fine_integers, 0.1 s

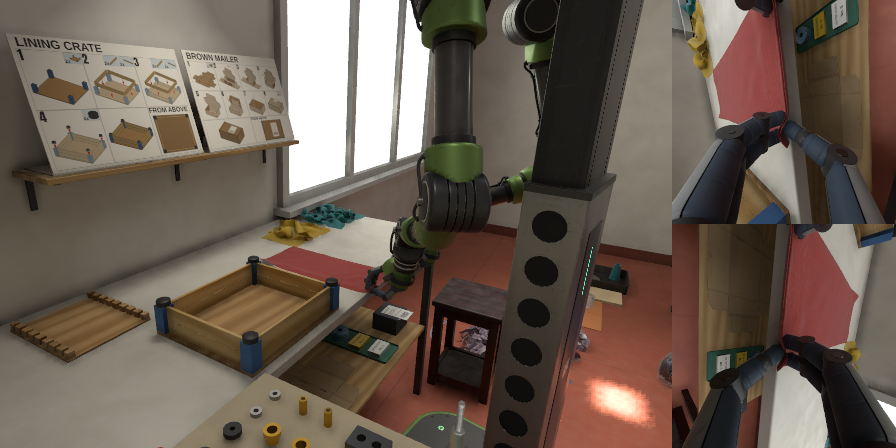R 332 -58 15, 68 36 -64, 57 29 77, 0, tips 0 -9 146, 12 6 147, -12 6 147. L 310 77 16, 75 -14 -64, -63 11 -77, 0, tips 0 8 145, 12 -6 146, -12 -6 147. Base. Camera -310 979 553, 61 -73 -31, -76 -65 2
33150,-5839,1494,13075,21457,10088,0,0,-888,14562,1152,594,14694,-1151,638,14728,30960,7681,1558,-15703,18702,-8781,0,0,781,14529,1151,-556,14638,-1152,-625,14657,0,0,0

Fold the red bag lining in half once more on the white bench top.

32483,-5993,5040,13613,21054,10303,0,0,-243,14295,1151,-58,14442,-1152,-46,14441,30213,7628,5075,-16191,18223,-9000,44,0,-656,13827,1152,612,14092,-1151,601,14075,0,-1,5
